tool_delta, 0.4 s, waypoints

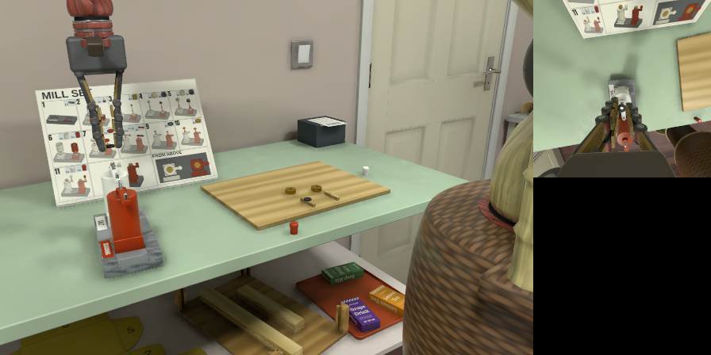R -292 201 803, 1 100 0, 93 -1 37, 15. Camera 1253, -1 33 94, 100 2 0

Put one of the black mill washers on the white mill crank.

R494502521500500500499
